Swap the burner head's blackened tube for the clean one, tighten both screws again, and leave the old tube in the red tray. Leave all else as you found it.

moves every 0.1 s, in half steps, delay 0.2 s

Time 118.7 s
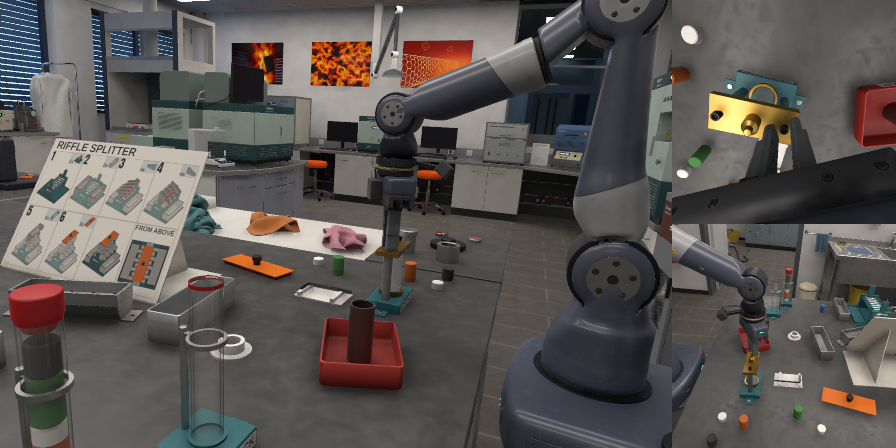C512 R526553453500600500525500403016e594455421

R500500500501378498500
R500500500501380498500
R500500500500380500500
R502500501500380500500
R502498501501380498500
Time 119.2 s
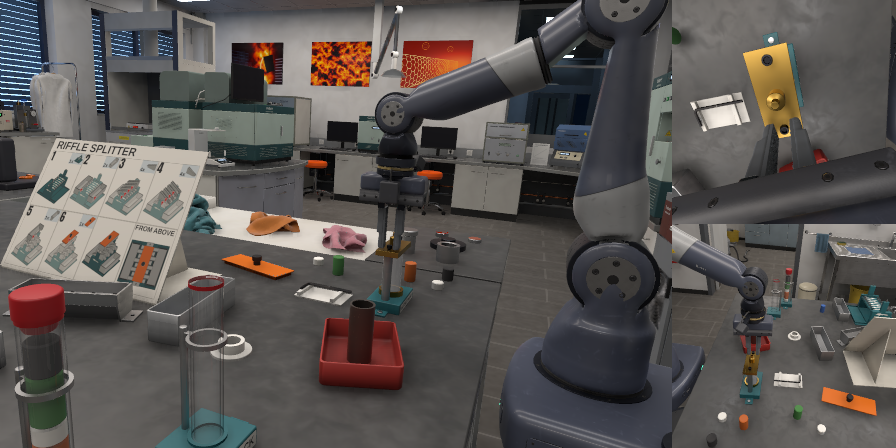C512 R526553453500600501598500480016e594455421

R502498501501378498500
R500500500500380500500
R502500501500378500500
R501500502501380498500
R501500502501380498500
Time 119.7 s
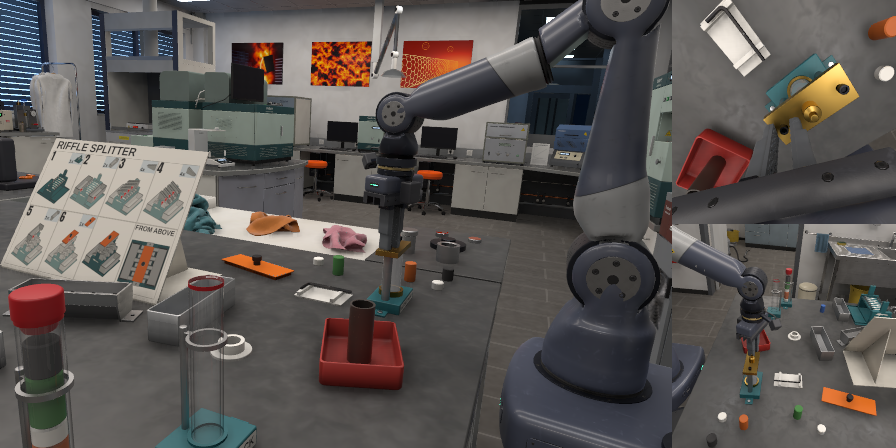C512 R526553453499600500560500580016e595455421

R500500500501380498500
R500498500500380500500
R500498500500380500500
R502500501501380498500
R502500501501378498500
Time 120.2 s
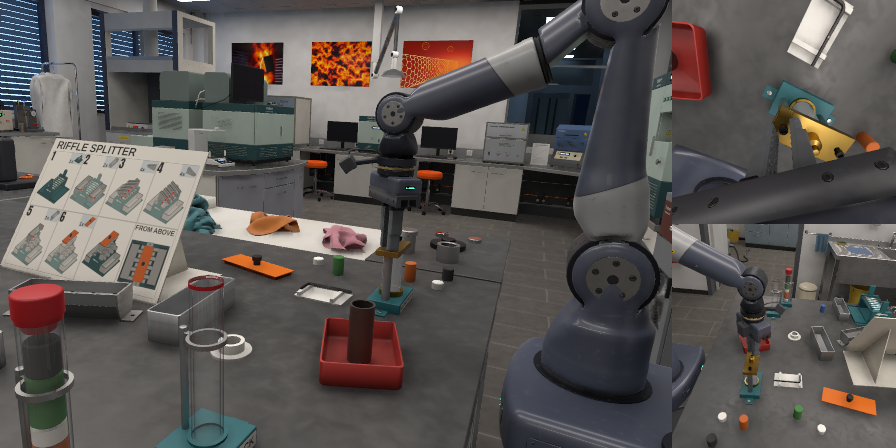C512 R526553453499600500445499584016e595455421

R502500501500378500500
R502500501500396500484
R500500500500478500500
R500498500500568500500
R500498500500612500500
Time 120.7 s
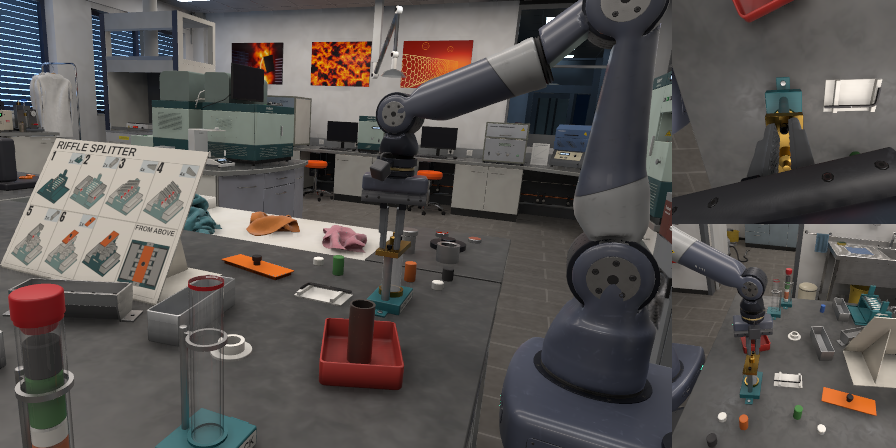C512 R526553453500600500401500516009e594455421

R500498500499620502500
R500498500499620502500
R500498500499620502500
R500498500500622500500
R499498502499620502500
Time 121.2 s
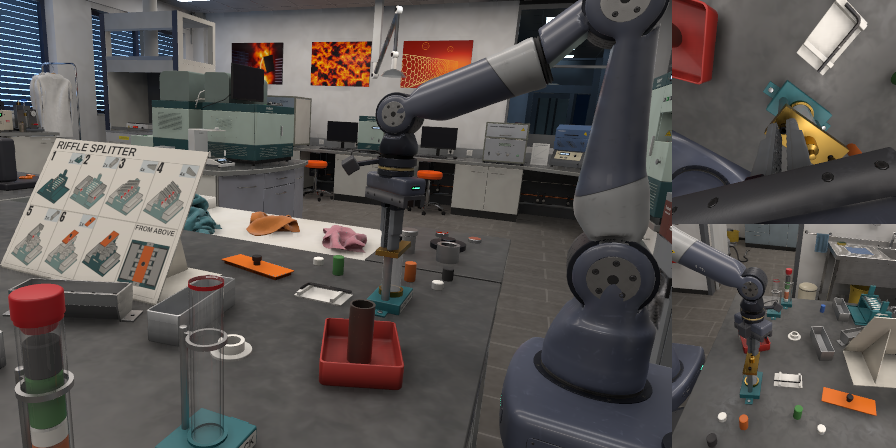C512 R526553453500600500469500595009e594455421

R499498502499620502500
R499498502499620502500
R499498502499622502500
R499498502501620502500
R499498502502622501500
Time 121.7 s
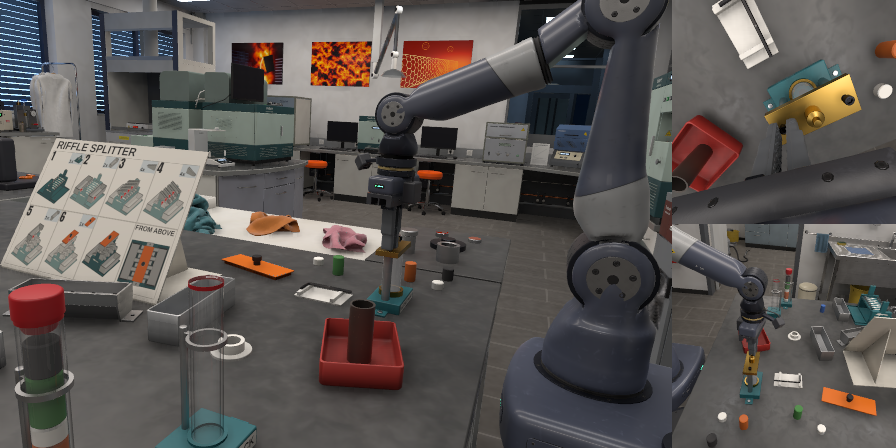C512 R526553453500600500571500570009e594455421

R499498502499622502500
R501498502499620502500
R501498502499620502500
R501498502499620502500
R501498502502620501500
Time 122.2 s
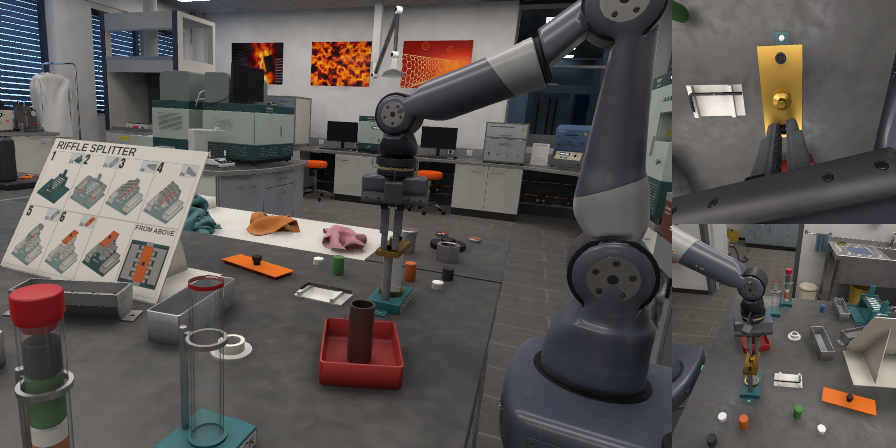C512 R526553453500600500597500476009e594455421

R501498502502620501500
R501498502499620502500
R501498502499622502500
R502498501500612500500
R502498501502570501500
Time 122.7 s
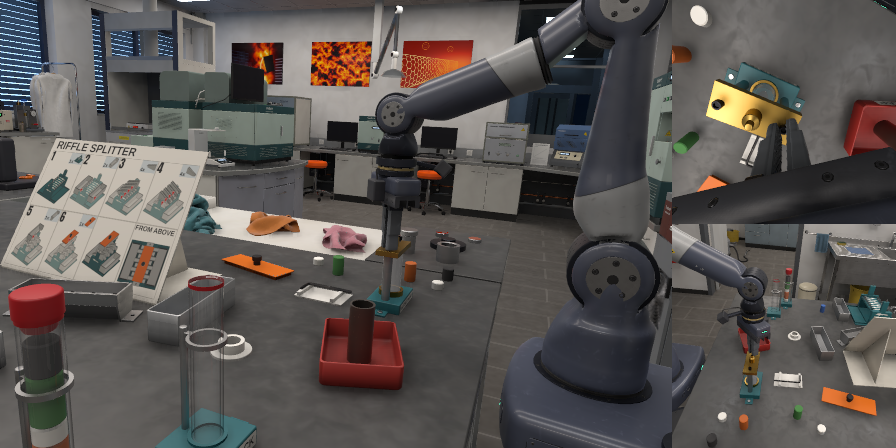C512 R526553453500600500510500400009e594455421

R502498501502526501500
R502498501500504500500
hold
hold
hold
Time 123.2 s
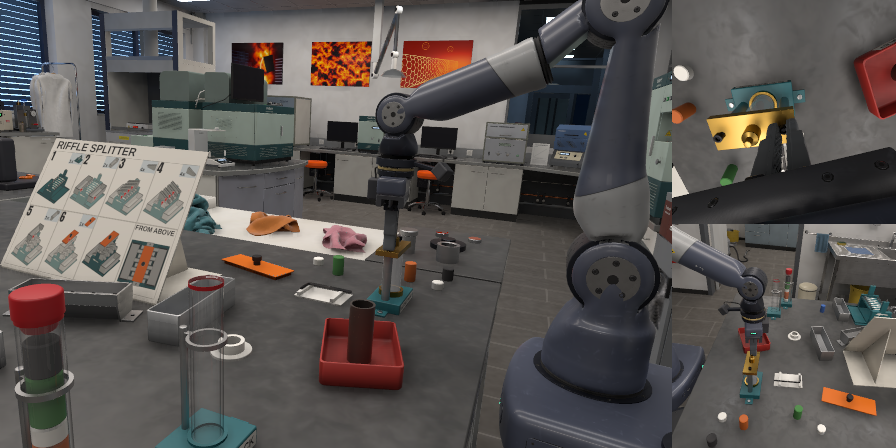C512 R526553453500600501479501402009e594455421

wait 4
R502498501500450500510
R502498501501400498507
R502498501501382498500
R502500501501380498500
R502500501500380500500
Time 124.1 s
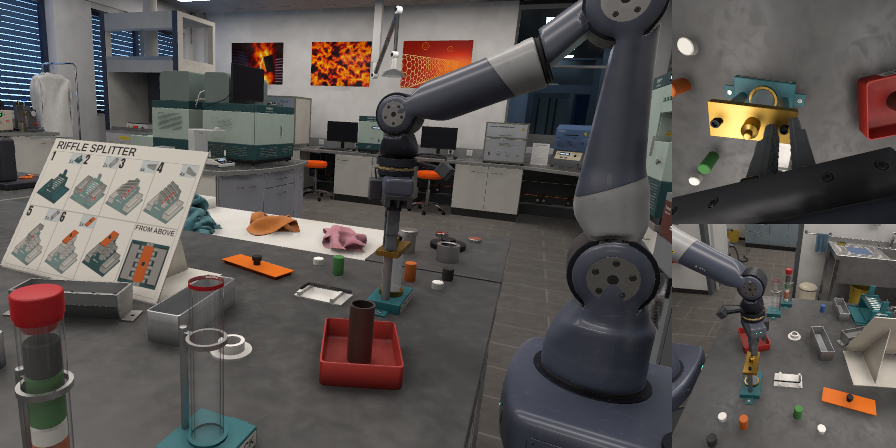C512 R526553453500600501514501401016e595455421

R502500501498378499500
R502500501501380498500
R500500500501380498500
R500498500501380498500
R499498502500380500500
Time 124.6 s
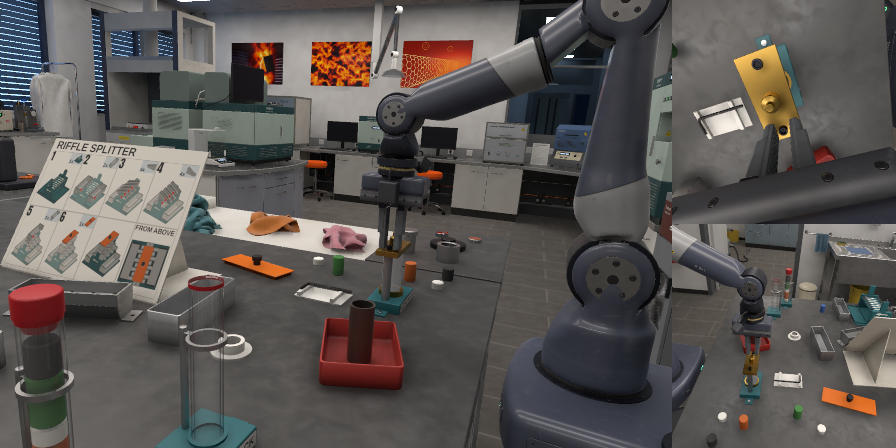C512 R526553453500600501595500470016e595455421

R502500501500380500500
R502500501501380498500
R500500500501380498500
R500500500501378498500
R502498501501380498500
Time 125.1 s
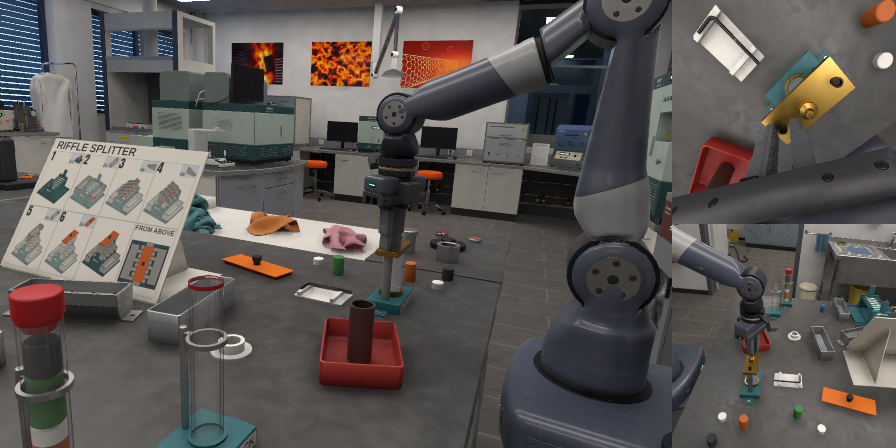C512 R526553453500600501560499580016e595455421

R502498501501380498500
R502500501500380500500
R500500500500380500500
R500500500501380498500
R500500500501380498500
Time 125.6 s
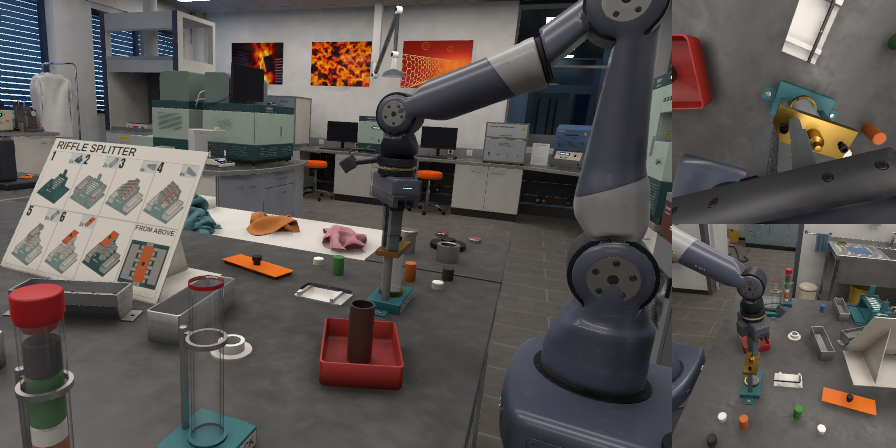C512 R526553453499600501454499589016e595455421

R501500502501382498500
R501498502500396500484
R502498501500478500500
R502500501500568500500
R502500501500612500500
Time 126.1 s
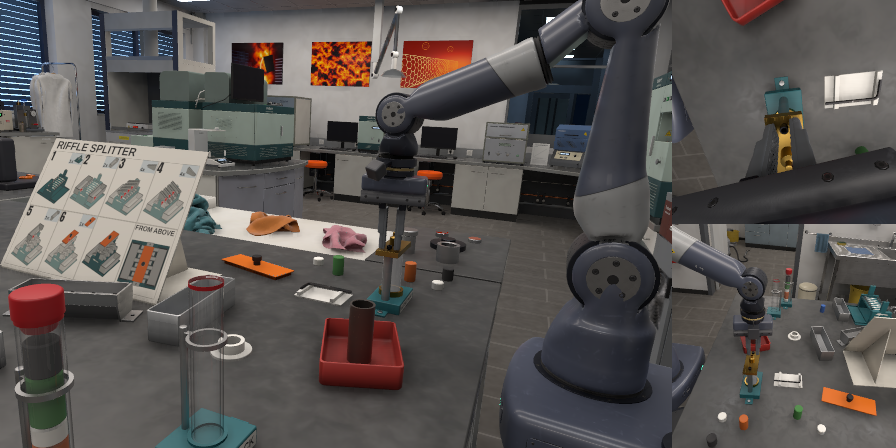C512 R526553453500600500401499511012e595455421

R502500501499622502500
R502500501499620502500
R502500501499620502500
R502500501500622500500
R500500500500622500500
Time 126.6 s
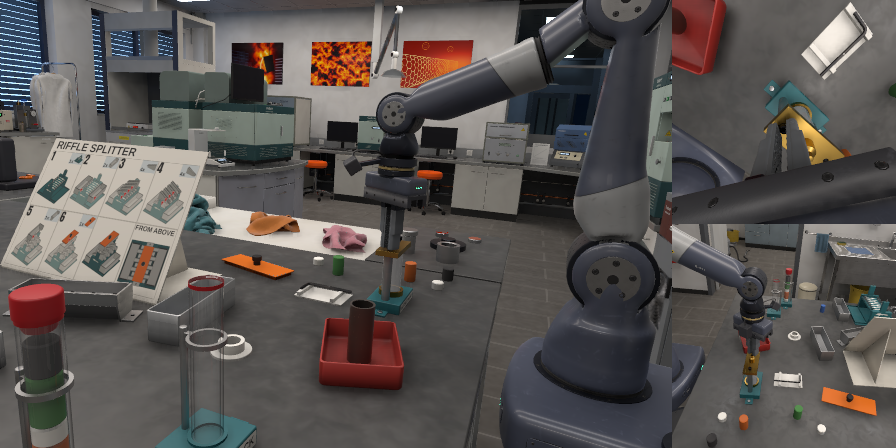C512 R526553453500600501448499585009e595455421

R500500500499620502500
R502500501499620502500
R502500501499622502500
R501500502499620502500
R501500502499620502500
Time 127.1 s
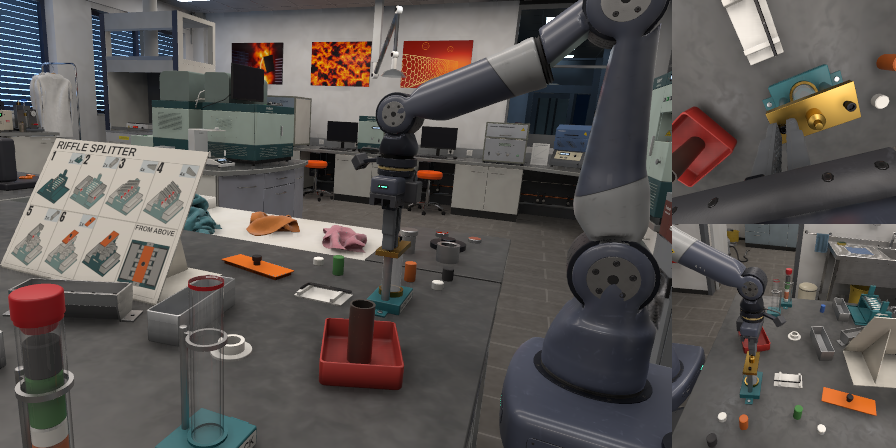C512 R526553453500600501555499584009e595455421

R501500502499620502500
R501500502500620500500
R501500502500620500500
R501500502499620502500
R501500502499620502500
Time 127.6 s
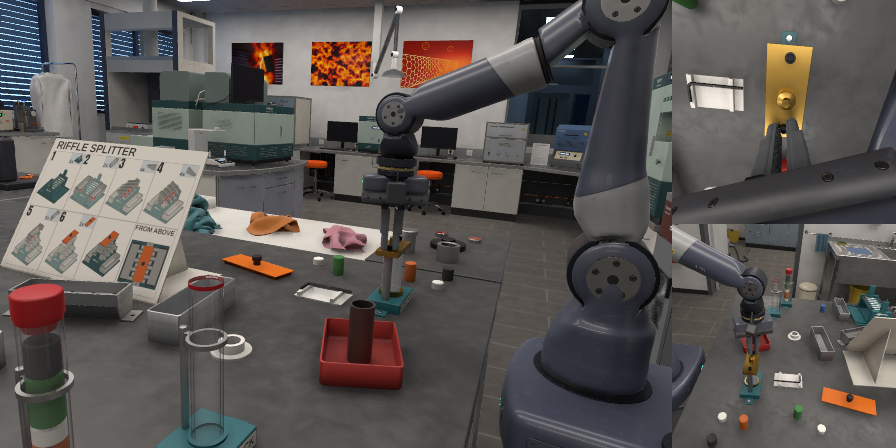C512 R526553453500600500599500488009e594455421

R502500501500620500500
R504500501500620500500
R504500501500622500500
R504500501500604500510
R504500501500520500500
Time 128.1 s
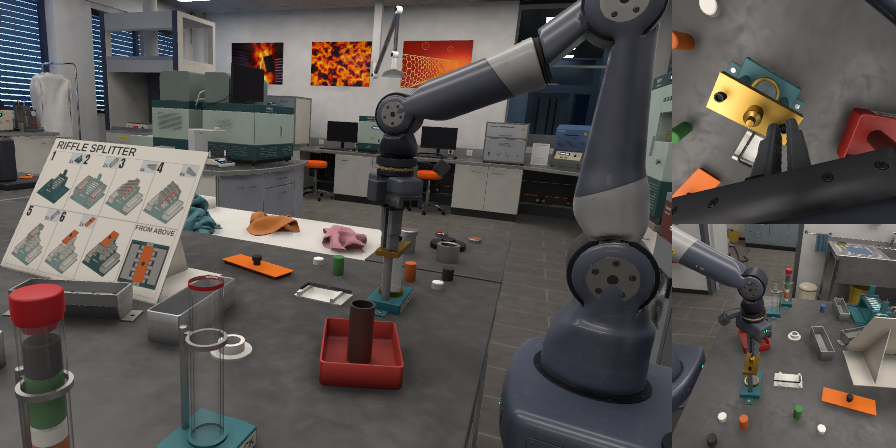C512 R526553453500600500532500405009e594455421

R502500501501432498506
R500498500501388498500
R500500500500380500500
R502500501500380500500
R502500501500378500500
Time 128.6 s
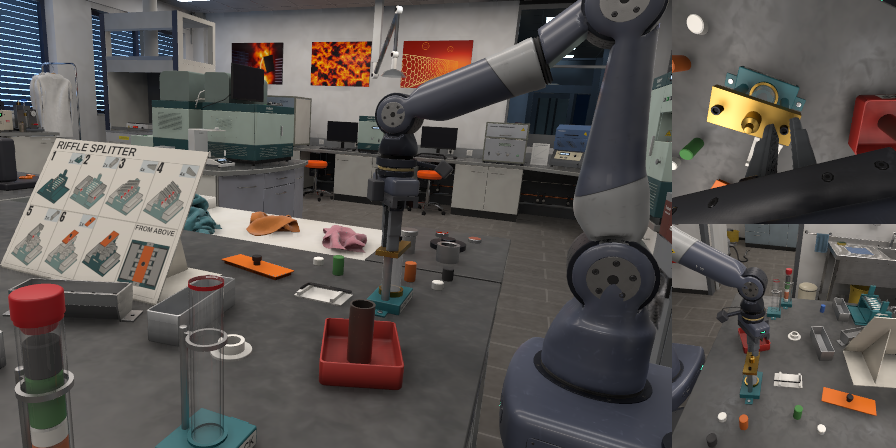C512 R526553453500600500535500406016e594455421

R500498500501378498500
R500498500501380498500
R502500501500380500500
R502500501500380500500
R501500502501380498500
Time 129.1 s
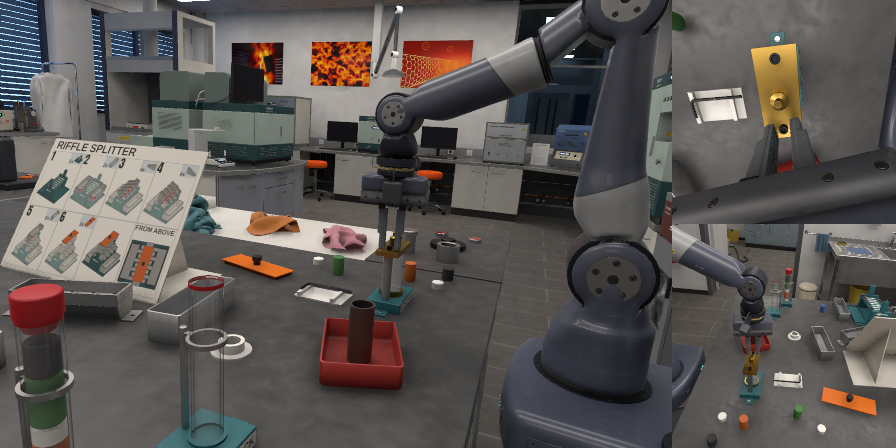C512 R526553453500600501600500503016e595455421

R499500502501380498500
R500500500501380498500
R502498501500380500500
R502498501500380500500
R502500501501378498500
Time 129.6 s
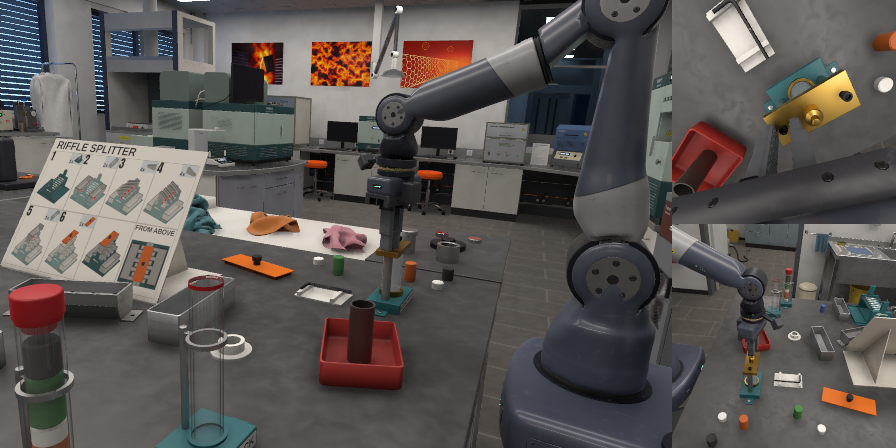C512 R526553453500600501541499591016e595455421

R500500500501380498500
R500500500501380498500
R502500501501378498500
R502500501500380500500
R502500501500382500500
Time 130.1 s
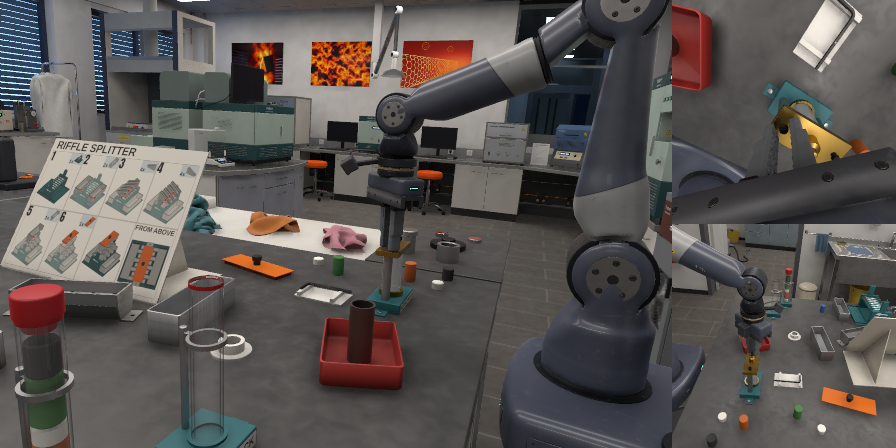C512 R526553453500600501444499583016e594455421

R500498500501388498500
R500498500501430498500
R500500500500474500500
R502500501
hold
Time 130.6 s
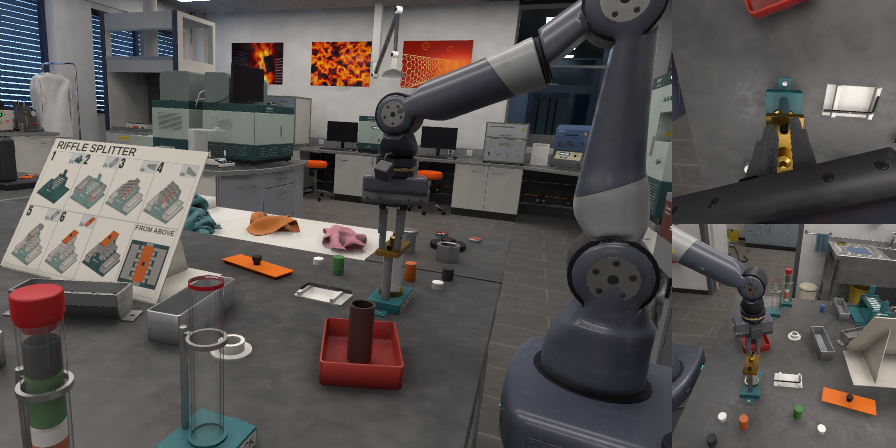C512 R526553453500600501400500500016e594455421

R501500502500510500484
R501500502500550500500
R500500500499594502500
R502498501499616502500
R502498501499620502500
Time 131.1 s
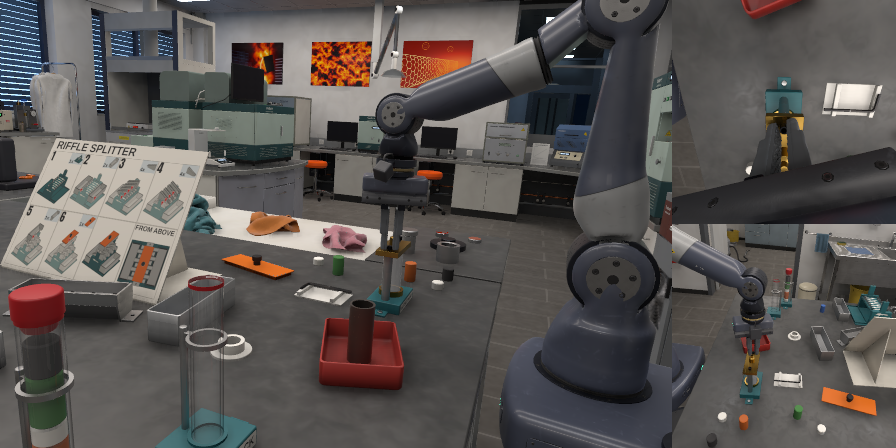C512 R526553453500600501403500524009e594455421

R502498501500622500500
R502498501500620500500
R502498501499620502500
R502498501499622502500
R502498501499620502500
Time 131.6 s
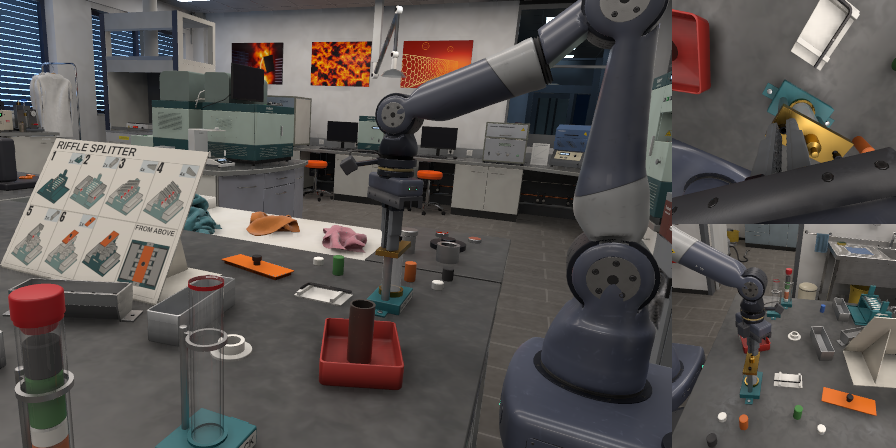C512 R526553453500600501468499595009e594455421

R502498501499620502500
R502498501499620502500
R502498501500620500500
R501498502500622500500
R501498502499620502500
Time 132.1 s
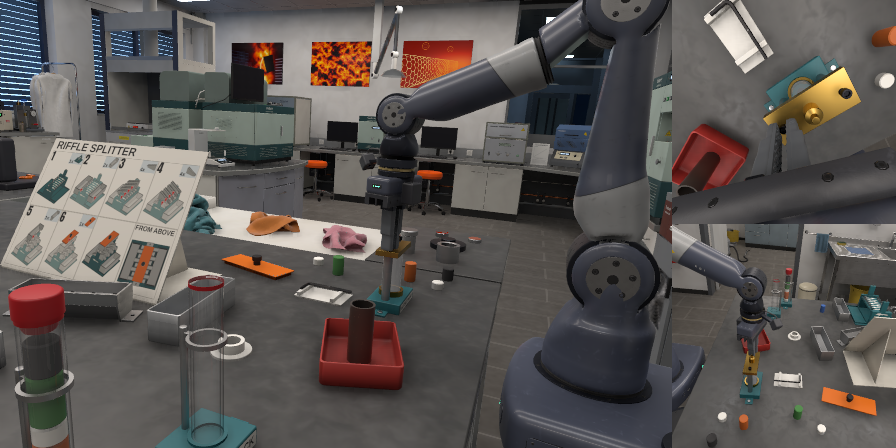C512 R526553453500600501579500561009e594455421

R501498502499620502500
R501498502499620502500
R501498502500622500500
R502498501500620500500
R502498501502622501500
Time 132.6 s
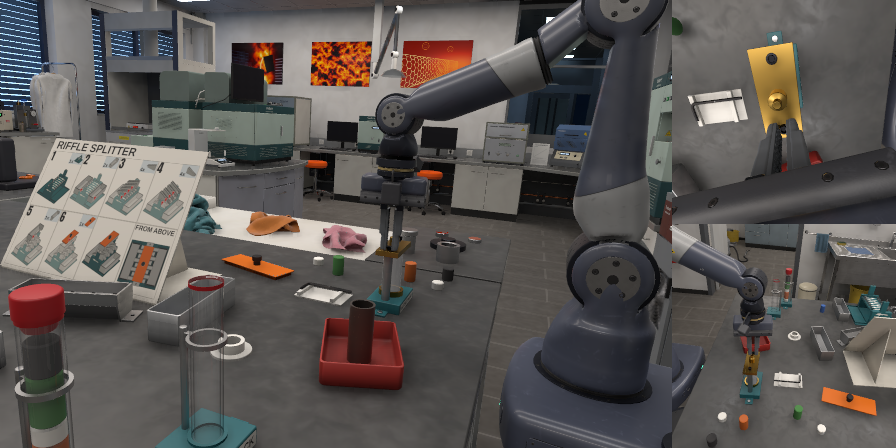C512 R526553453500600500590500456009e594455421

R504500501501620502500
R504498501499620502500
R504498501500604500510
R504498501501522498500
R502498501500432500506
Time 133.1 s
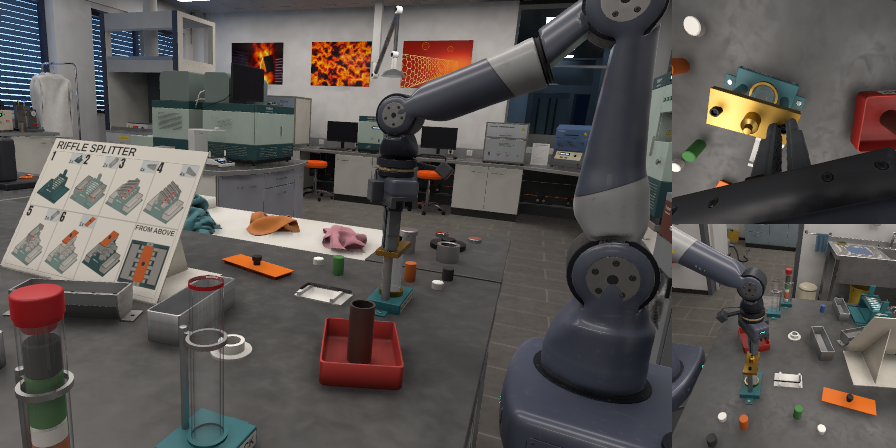C512 R526553453499600501510501401009e595455421

R500500500500388500500
R502500501501380498500
R502500501501380498500
R500500500501380498500
R500500500501378498500
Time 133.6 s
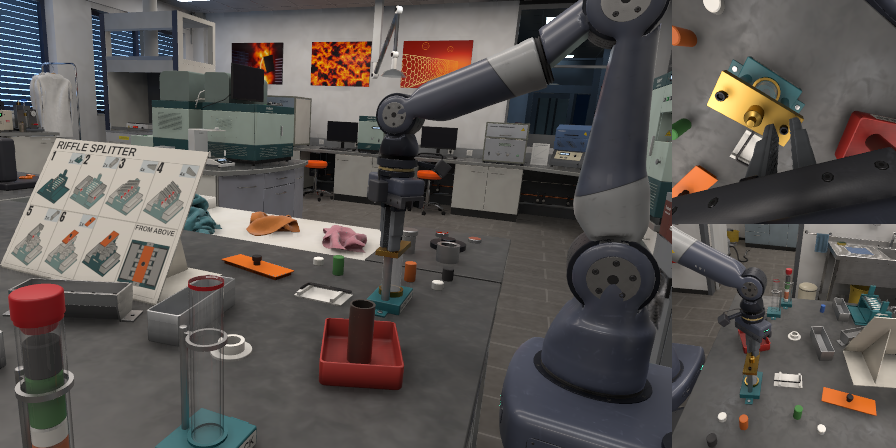C512 R526553453500600501555501417016e595455421

R500500500500378500500
R502500501498380499500
R502498501501380498500
R501498502501380498500
R500500500501378498500
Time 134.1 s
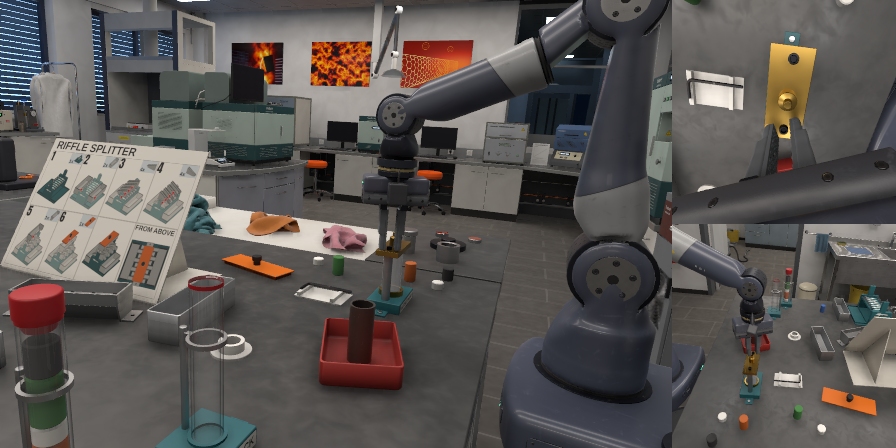C512 R526553453500600500597500525016e595455421

R500500500501380498500
R502500501500380500500
R502500501500378500500
R502500501501380498500
R500498500501380498500
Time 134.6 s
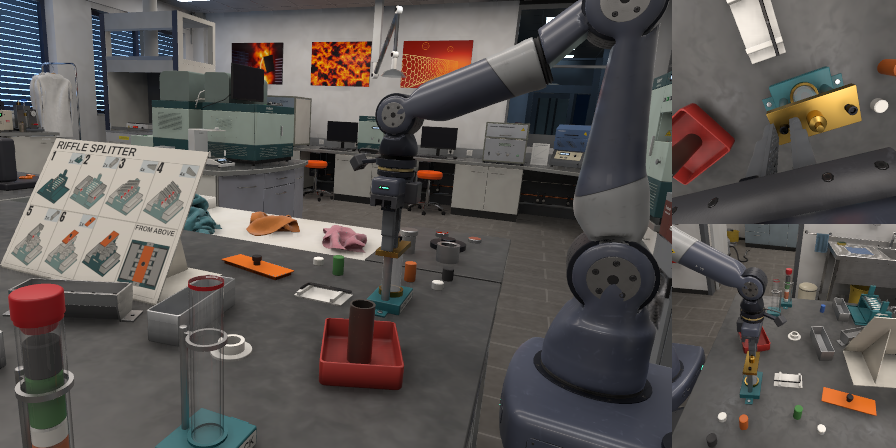C512 R526553453499600501520500598016e595455421

R500498500501380498500
R502500501501380498500
R502500501500398500484
R501500502500480500500
R501500502500568500500
